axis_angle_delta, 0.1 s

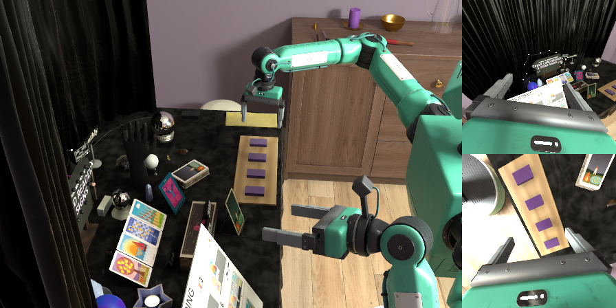R 549 -453 929, 2 9 -100, 97 -23 0, 109. L 492 337 1215, 90 -38 -22, -43 -86 -28, 110. Base. Camera 531 1035 1857, 6 -81 -58, -100 -8 0

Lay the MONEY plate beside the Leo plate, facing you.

right position: 0.0 0.0 0.0
left position: 0.0 0.0 0.0; rotation: -0.14 -0.99 -0.07 0.1
base: 0.1 -0.1 0.1
